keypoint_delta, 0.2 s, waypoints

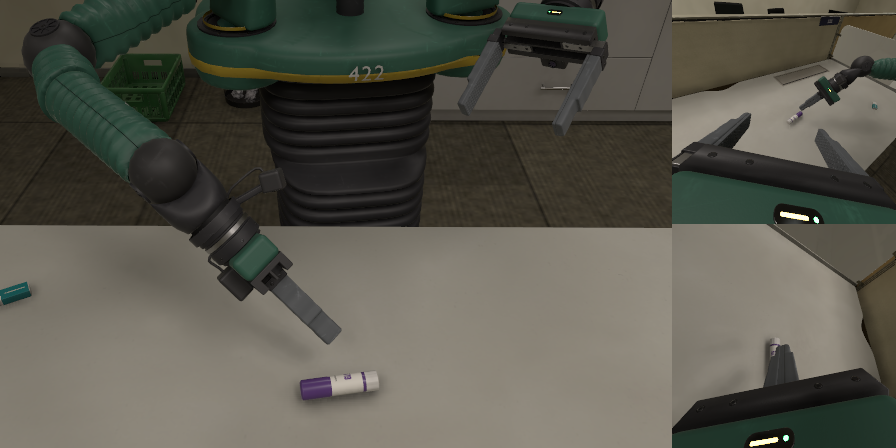R -10 544 494, 68 69 -26, 28 -57 -77, 0. L 210 342 656, -49 55 -68, -76 12 64, 110. Camera 639, 0 62 79, 100 0 0

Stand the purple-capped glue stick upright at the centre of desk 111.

R499501498501499502500500501 L500500500
